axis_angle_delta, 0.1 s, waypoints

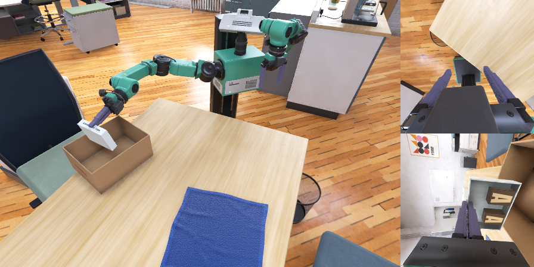R 402 -782 994, 68 -70 -21, -13 17 -98, 2. L 390 -27 1019, 0 0 -100, 0 -100 0, 80. Camera 1165 -629 1551, -70 25 -67, 33 94 0

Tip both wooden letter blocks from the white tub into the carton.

right position: -0.4 -0.5 -0.1; rotation: -0.79 -0.61 -0.09 5.3; gripper: 0.0
left position: 0.0 0.0 0.1; rotation: -0.64 -0.77 0.00 0.1
